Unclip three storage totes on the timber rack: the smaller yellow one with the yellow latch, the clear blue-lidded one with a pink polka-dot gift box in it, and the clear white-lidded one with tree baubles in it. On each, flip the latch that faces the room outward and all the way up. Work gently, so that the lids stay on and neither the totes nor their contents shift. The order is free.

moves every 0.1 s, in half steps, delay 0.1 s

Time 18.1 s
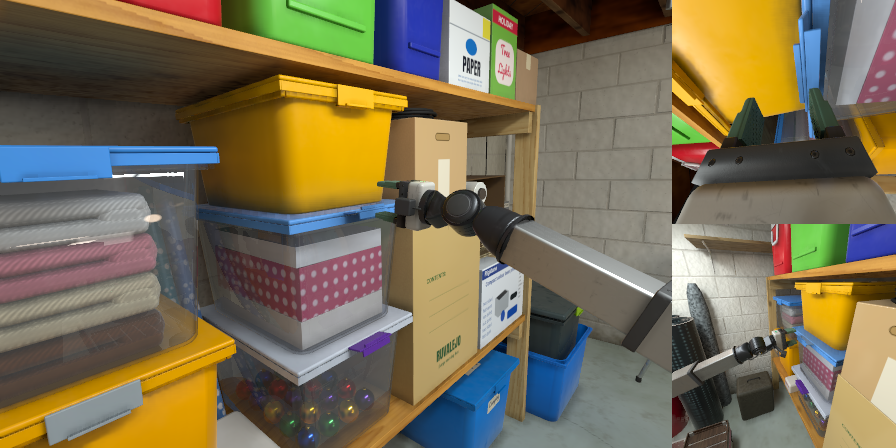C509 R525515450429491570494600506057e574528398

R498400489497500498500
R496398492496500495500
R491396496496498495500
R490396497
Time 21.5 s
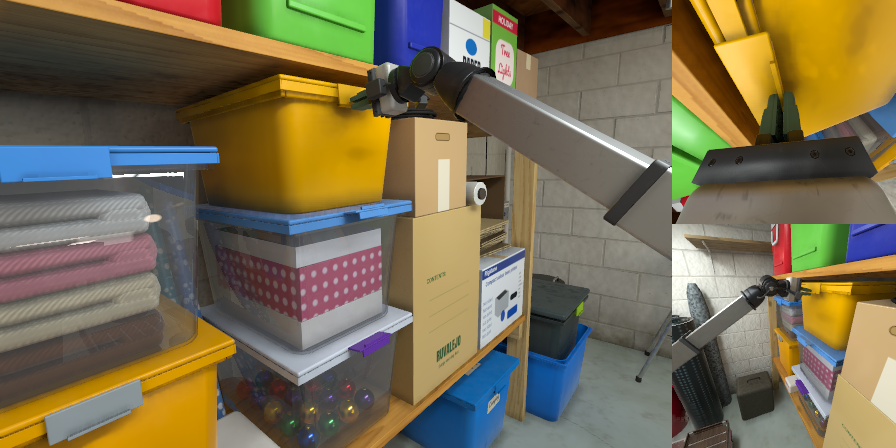C509 R513467463430524568517597483005e560466414

R511490488468500469500
R510490490470500470500
R507490493478500476540
R505494496489500487540
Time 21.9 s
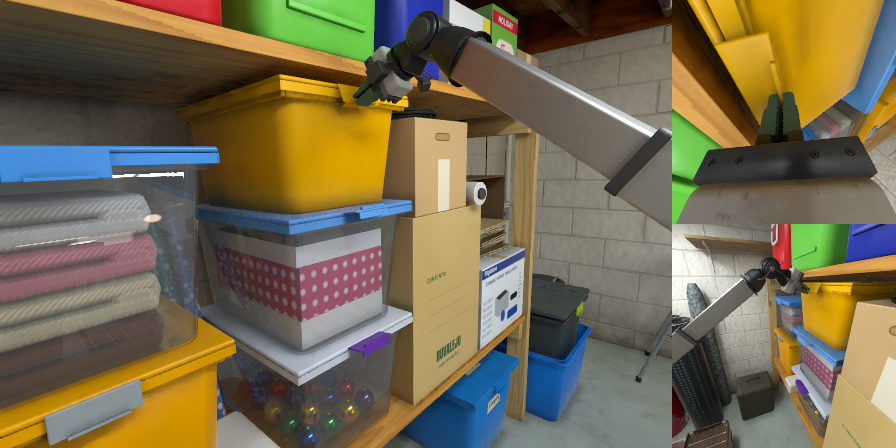C509 R515465461438552559536586463004e557453416

R503498500498500496540
R500500500500500500540
R499498502500500500517
hold
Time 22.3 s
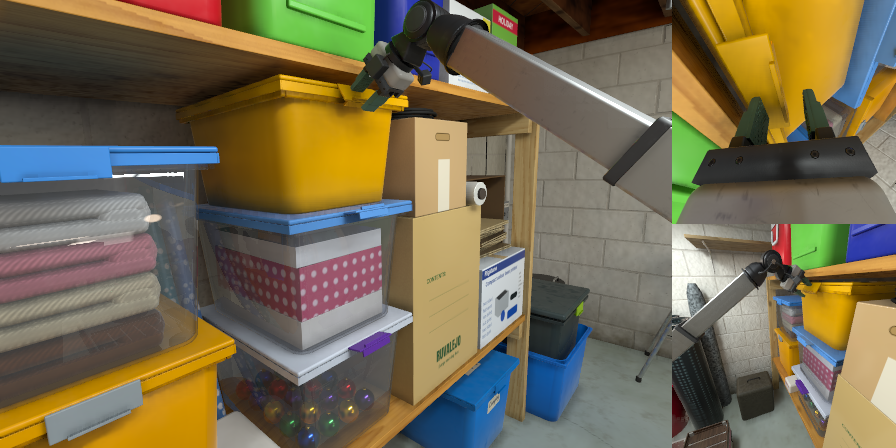C509 R516465461440555558539583461057e557452416

hold
hold
R499498502505500506500
R499494502517500517500
R496492502526500526500
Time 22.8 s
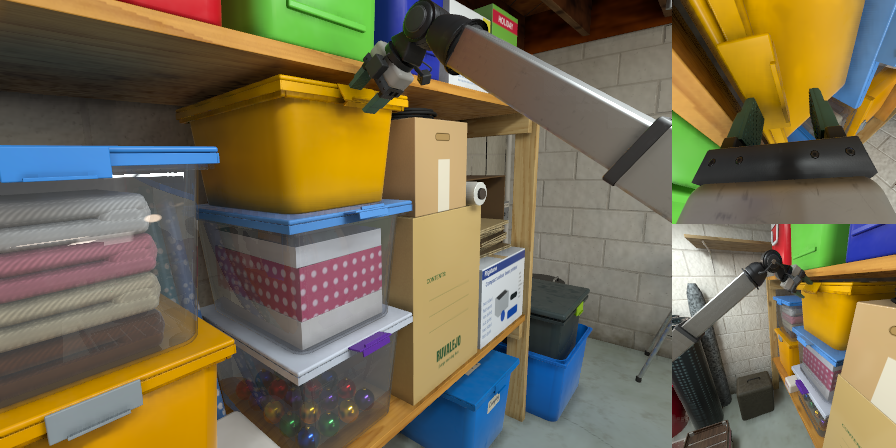C509 R516464461439554558538584462058e557452416

R494488505530500530500
R489488512529500531500
R487488515529500531500
R483490517530500530500
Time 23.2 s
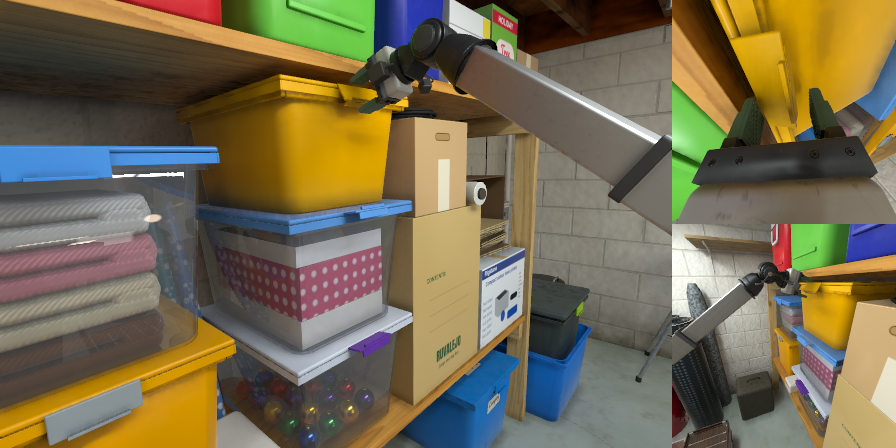C509 R515463462431530566521595479058e560462413

R481492519532500531500
R489494512529500528500
R502492497526500526500
R513490485519500519500
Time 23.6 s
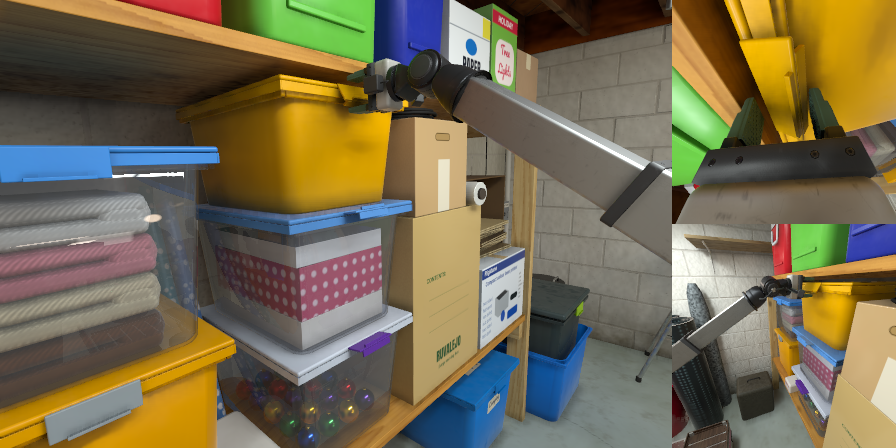C509 R512461465428498569499600501058e559476414

R520488480
R522482479
R520476480
R517474483
